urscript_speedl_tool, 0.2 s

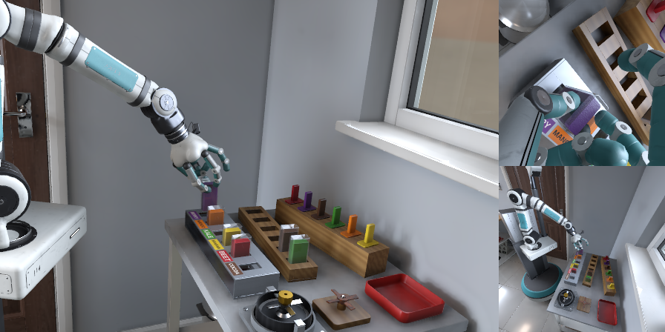R -75 418 1171, 51 84 19, 38 -2 -92, 25, tips 0 -17 147, 63 -21 147, 13 18 148, -13 18 148, 20 7 93. Base. Camera 559, 2 30 95, 100 -8 0

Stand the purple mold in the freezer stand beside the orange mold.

speedl(in_tool([-0.016, 0.005, 0.026, 0.04, -0.02, 0.02]), a=5)
rq_move(238)
set_thumb([0.000, 0.000, 0.000])
set_index([0.000, 0.000, 0.000])
set_middle([0.000, 0.000, 0.000])
set_ring([0.000, 0.000, 0.000])
set_little([0.000, 0.000, 0.000])
set_base([0.000, 0.000, 0.00])
